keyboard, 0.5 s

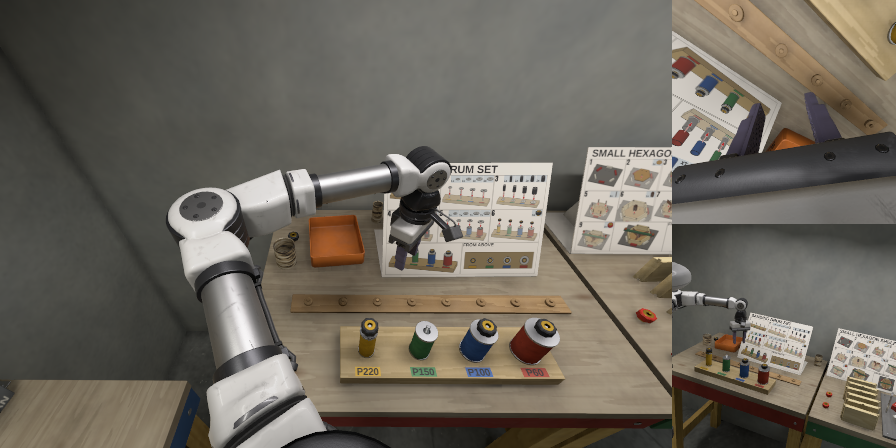R 158 490 447, 0 100 -1, -64 0 -77, 47. Base. Head 0 41. Camera 633, 0 66 75, 100 0 0

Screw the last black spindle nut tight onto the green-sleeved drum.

> a98 f10 w68 q20
